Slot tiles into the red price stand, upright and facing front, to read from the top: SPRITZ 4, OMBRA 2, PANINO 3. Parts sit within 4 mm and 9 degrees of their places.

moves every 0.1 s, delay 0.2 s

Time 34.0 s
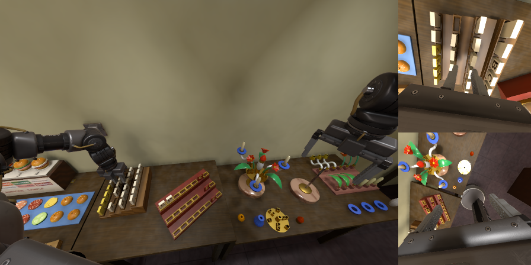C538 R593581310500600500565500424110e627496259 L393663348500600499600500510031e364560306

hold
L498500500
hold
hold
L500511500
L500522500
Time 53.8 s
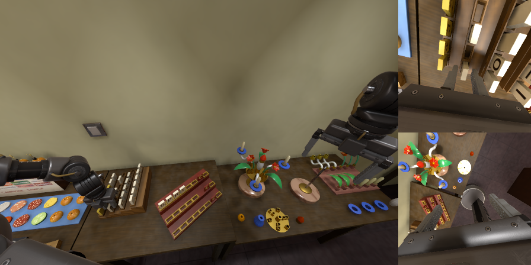C538 R593580310500600500565500424110e626496258 L390677321499600500599501515031e355565293

hold
hold
hold
L500500500500500500469
hold
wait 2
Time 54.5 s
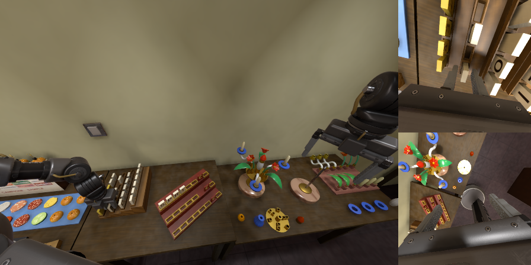C538 R593580310500600500565500424110e627496259 L390678322499600500599501515031e355566293

hold
hold
L500495500
L500487500
L501473500
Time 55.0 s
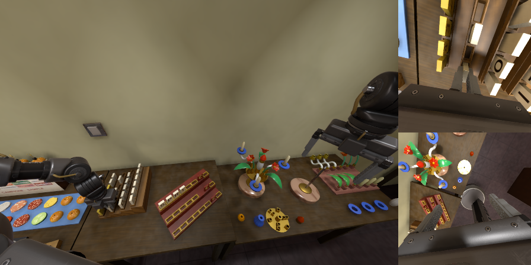C538 R593580310500600500565500424110e626496259 L390678322499600500599501515010e355566293

L501458499
L504450500
L511452503499501500500
L526463506499504500500
L543477511499509500500
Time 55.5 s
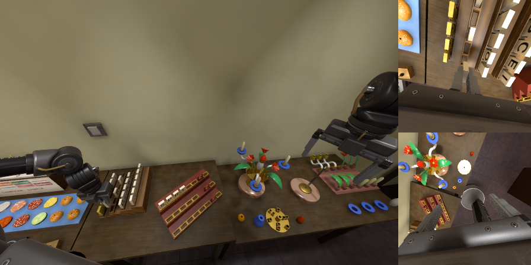C538 R593580310500600500565500424110e627496259 L391661322500600501599500515010e352561288

L555488514500514500500
L559495515500518500500e537498555
L559497514500520500500e541497554
L559497513500521500500
L559497513500521499500
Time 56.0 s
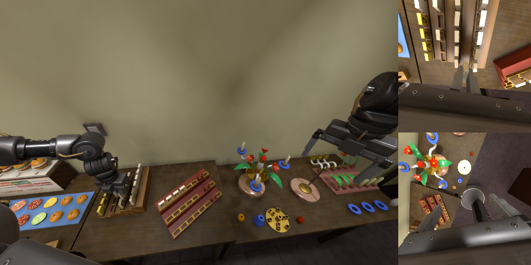C538 R593580310500600500565500424110e626496258 L413653327499600500600501495010e361559302

L558498513499521499500
L558498514499521500500
L558497514500520500500e556497537
L559497514500521500500e558495533
Re501500501 L558497513500521499500e559488528
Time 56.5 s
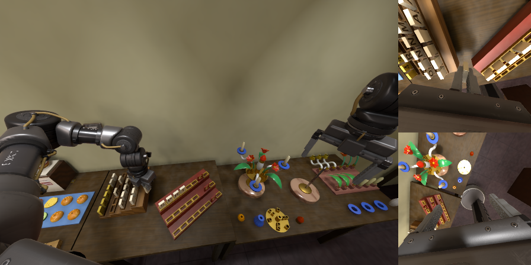C538 R593581310500600500565500424110e627496259 L438652333500600500594500465010e384560326

L559498513500521499500e560488524
L558499513500521499500e560492519
L556500513500518500500
L554501513500515500500
L545502511501510500500
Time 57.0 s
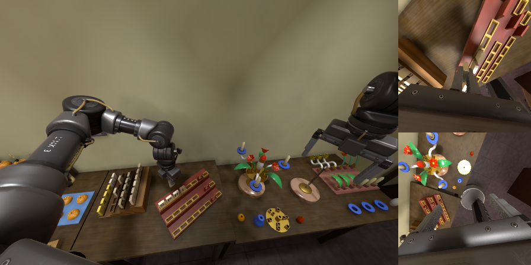C538 R593580310500600500565500424110e626496259 L469650340500600499573500432010e412555339

L532502508
L517502504
L507501501500500499500
hold
L499500500
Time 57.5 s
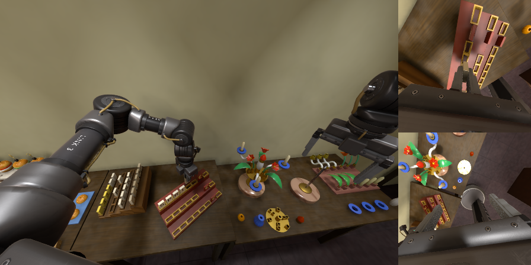C538 R593580310500600500565500424110e626496258 L485651345499600500565500424010e431556342

hold
L500502500
L500510500
L499519500
L499525500
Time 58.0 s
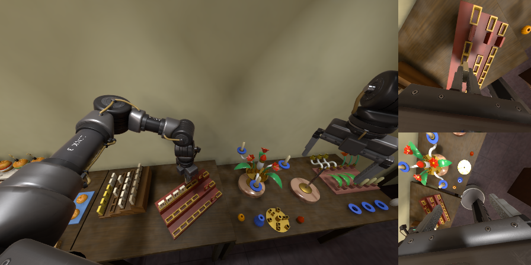C538 R593580310500600500565500424110e626496258 L486652345500600500565500424010e431556342

L499526501e506515500
L500522500e504513499
L500517500e503511499
L501511499
L500509500
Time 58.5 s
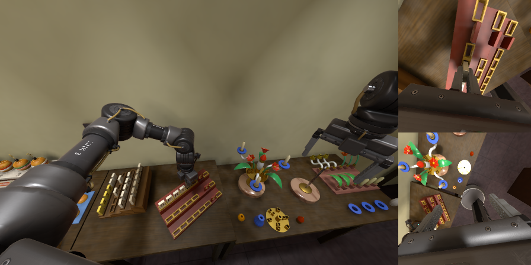C538 R593580310500600500565500424110e627497258 L486664345500600499565500424010e433564342

L499505500
hold
hold
L500500500500500501521
hold
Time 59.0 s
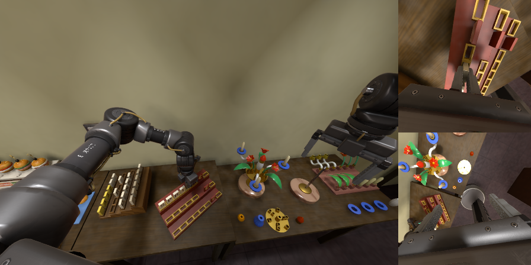C538 R593581310500600500565500424110e627496259 L486667345501600500565499424010e433567342

hold
hold
L500498500
L500491500
L499482500
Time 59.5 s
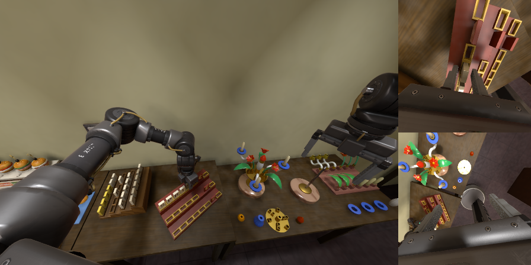C538 R593581310500600500565500424110e627496259 L486667345500600500565500424031e434567342

L498469500
L494461500
L481465502500498500500
Re500501500 L465477504500496500500e464480496
L449493505500492500500e454489492
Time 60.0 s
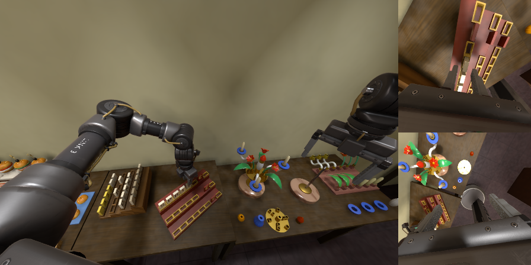C538 R593581310500600500565500424110e627496259 L484655345500600500565500424031e431560342

L441502506500488500500
L438508507500484500500
L439509507500482500500
L440509507500482500500
L440508506500482500500
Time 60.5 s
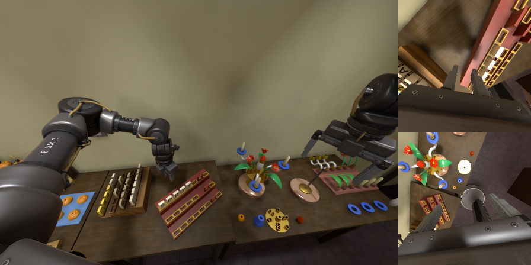C538 R593581310500600500565500424110e627497259 L459653348500600500578500437031e409556338

Re500501500 L439508506500482501500e455502476
L438508507500482501500e459501476
L438508508500482500500e461502475
L439509507500482500500e463504472
L439509506500482500500e467503473
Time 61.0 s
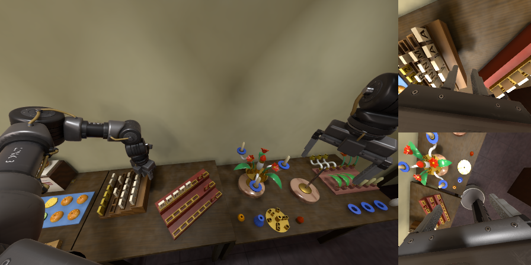C538 R593581310500600500565500424110e627496259 L430656351499600500593501463031e386557327

L439509506500482501500
L439508507500482500500
L440509507500482500500
L440511507500482500500
L441514507500484501500
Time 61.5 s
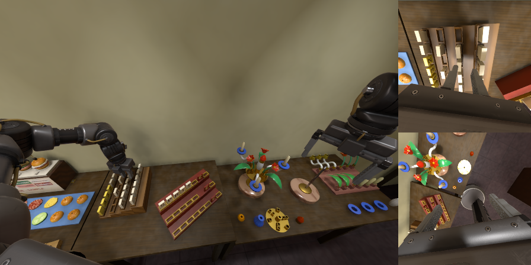C538 R593581310500600500565500424110e627497259 L400661354500600499600500493031e370559314

L445516507500487501500
L452518505501492501500
L465515504501496500500e499505499
L477511502
L490504502
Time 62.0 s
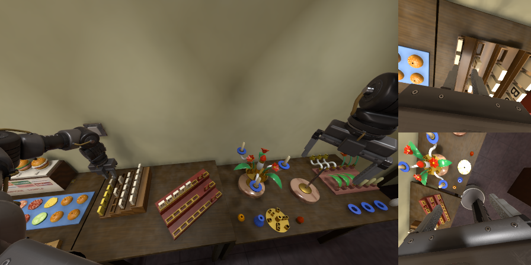C538 R593581310500600500565500424110e627497259 L374668357500600499599500514031e365563308

hold
L501500500500500501500
hold
L500500500
L500506500
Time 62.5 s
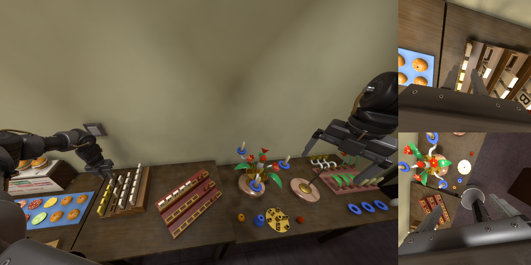C538 R593580310500600500565500424110e627496259 L370670358499600500599501515031e365564308

L501516500500499499500
L501526500
L500529500
L500526500501500500500
L500519500
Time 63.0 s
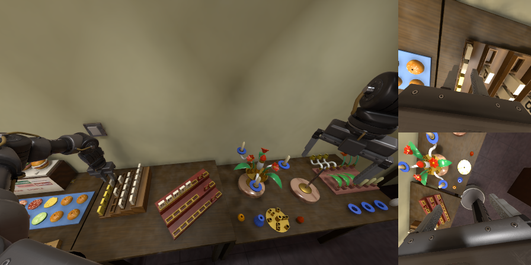C538 R593580310500600500565500424110e627496259 L370677358500600499599500516031e367567310

L500510500
hold
hold
L500500500
hold
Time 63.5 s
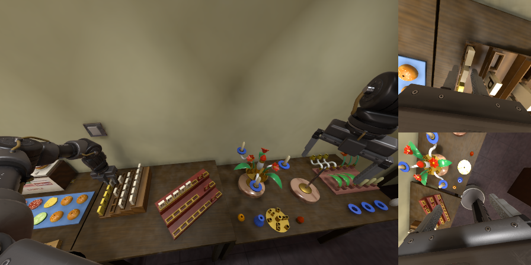C538 R593580310500600500565500424110e627496259 L370683358500600500599500515031e369572311

L500500500500500500469
hold
hold
hold
L500499500
L500492500
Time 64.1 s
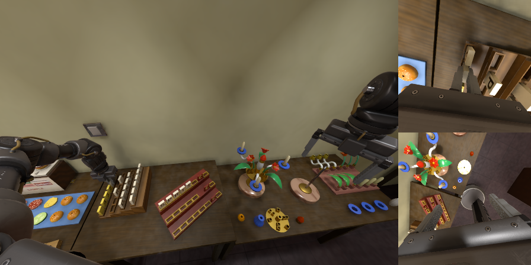C538 R593580310500600500565500424110e627496259 L370683358500600500599500516011e369572311

L500483500
L500467500
L501453499
L503447499e487470490
L508451499499502500500e491475493
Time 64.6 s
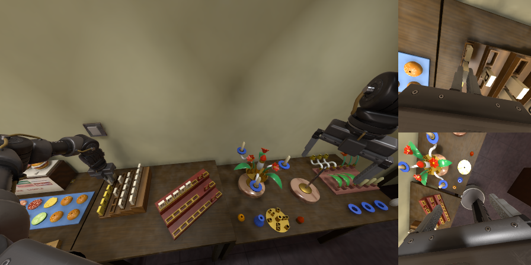C538 R593580310500600500565500424110e627496259 L370675358500600501599500516010e367568309

L524461499499509500500e497481496
L541473498499518500500e503486503
L553484497500533500500
L556492497500547500500
L555495497500556500500
